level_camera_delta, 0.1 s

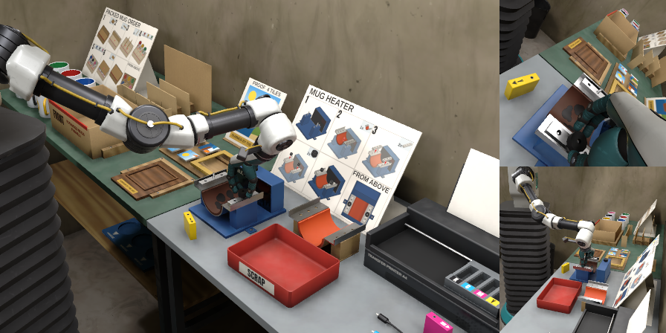R -19 842 1416, -1 100 0, -71 0 71, 25, tips 15 26 124, 24 67 125, 6 65 125, -10 43 56, -22 41 51. Base. Camera 952, 0 48 88, 100 0 0

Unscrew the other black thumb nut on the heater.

R501501499500506499501t500499500i500502500m500502500r500500500l501499501 B500500500
